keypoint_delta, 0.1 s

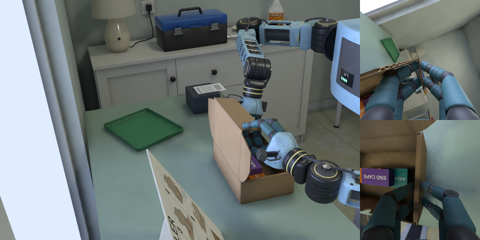R 166 609 1019, -20 94 -28, -29 22 93, 3, tips 19 -11 130, 19 9 130, -19 9 130, -19 -11 130. L 147 456 808, -53 -13 84, 36 -93 9, 0, tips 19 5 130, 19 -7 131, -19 -1 128, -19 12 132. Base. Camera 661, -3 46 89, 100 6 0

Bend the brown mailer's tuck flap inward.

R500503500499501504502499495t500523487i500467476m500465476r500535476 L502489499491516498499518500t500498499i500504498m500503498r500495498 B500500500
